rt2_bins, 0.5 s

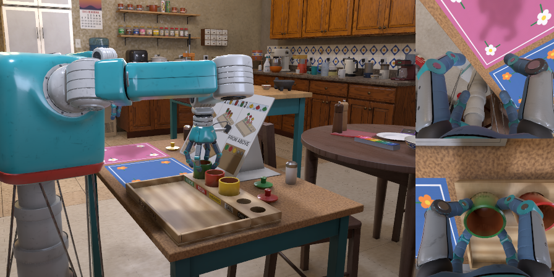R 433 -210 845, 1 1 -100, -84 -54 -2, 52, tips 0 -32 123, 32 0 123, 0 33 123, -33 0 123. L 347 251 952, -1 1 -100, 100 0 -1, 75, tips 0 44 123, 44 0 123, 0 -44 123, -44 0 123. Base. Camera -313 -1093 1183, 64 74 -21, 76 -65 1

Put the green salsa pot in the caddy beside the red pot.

0 128 128 121 128 128 128 180 128 128 128 128 128 128 128 128 128 128 128 128 128 128 128 128 128 128 102 128 128 128 128 128 128 128 128 128 128 128 128 128 128 128
